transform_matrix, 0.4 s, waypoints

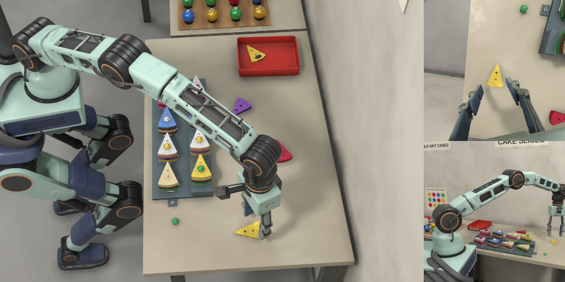R 473 -509 61, 0 -1 -100, -26 97 -1, 61. Base. Camera 248 -1153 1365, 11 56 -82, 98 -21 -2
matrix: -0.965 -0.262 0.003 0.473 -0.262 0.965 -0.006 -0.509 -0.001 -0.007 -1.000 0.061; gripper: 0.061
base: 0.000 0.000 0.000

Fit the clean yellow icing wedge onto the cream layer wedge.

matrix: -0.967 -0.253 0.002 0.474 -0.253 0.967 -0.006 -0.510 0.000 -0.007 -1.000 0.020
